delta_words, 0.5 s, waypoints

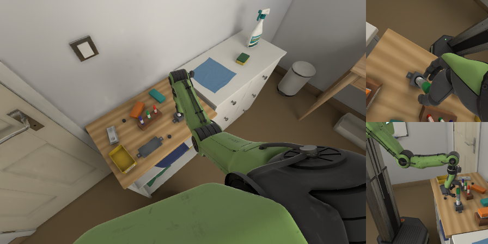R -21 686 497, -33 83 45, 46 56 -69, 44, tips 15 18 124, 24 77 126, 6 77 125, -10 40 66. Camera 814, 0 87 50, 100 0 0

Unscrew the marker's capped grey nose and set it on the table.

R left 2 tipaway 0 close 7t500503500i500496499m500497500r500500499
